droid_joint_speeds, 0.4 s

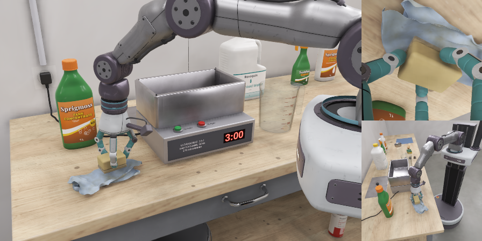R joints 6 75 56 45 -60, 562 -56 49, 8 -1 -100, 59 81 4, 41, tips 0 -25 122, 24 14 123, -25 14 123. Torso joints 800. Camera 165 571 461, 31 -86 -40, -94 -34 -1

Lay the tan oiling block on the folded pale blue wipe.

[0.03, 0.09, 0.01, -0.10, -0.03, 0.78, 0.000, 0.000, 0.000, -0.002, -0.001, 0.000, 0.000, 0.000, 0.000, 0.000]
